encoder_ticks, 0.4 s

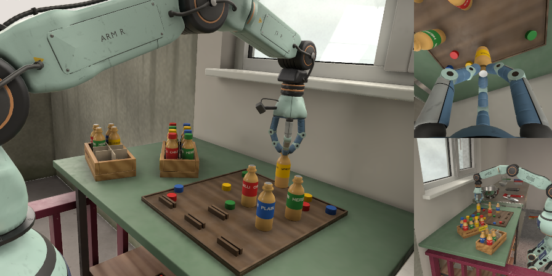R joints 7 52 48 1 71 -38, 654 -79 144, 0 0 -100, 86 51 0, 13, tips 0 -14 147, 12 8 147, -13 8 146. Torso joints 272. Base. Camera -105 -475 382, 71 65 -26, 68 -73 6
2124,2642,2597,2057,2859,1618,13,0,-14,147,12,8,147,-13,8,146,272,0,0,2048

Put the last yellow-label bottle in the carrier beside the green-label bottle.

2063,2509,2757,2049,2832,1624,0,0,0,140,-2,-2,139,1,-1,138,272,0,0,2048
